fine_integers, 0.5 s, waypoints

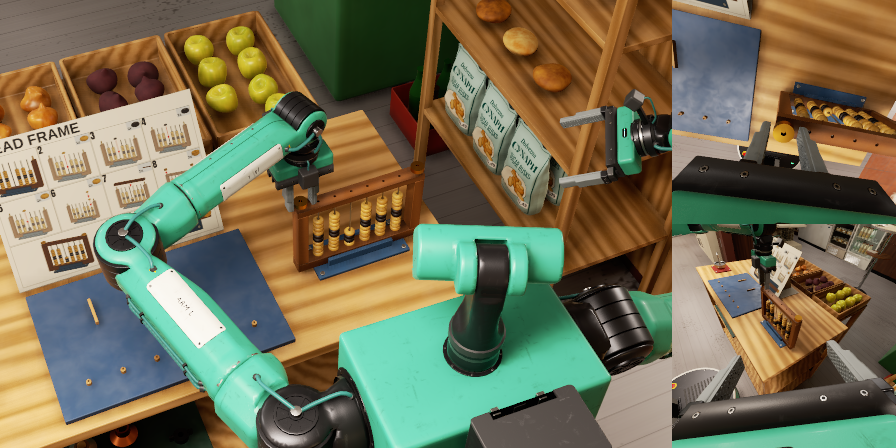R 413 -375 359, 51 70 -50, 86 -45 25, 110. L 601 49 203, 0 0 -100, 8 -100 0, 36. Base. Camera -590 475 1588, 61 -25 -75, -36 -93 2
41307,-37502,35921,-20192,-14301,-13591,11000,60058,4893,20297,31355,1186,19,3559,0,0,0

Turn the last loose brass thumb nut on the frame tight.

41307,-37491,35923,-20194,-14315,-13598,11000,60116,4916,20363,26252,17244,43,3559,-2,-5,-1
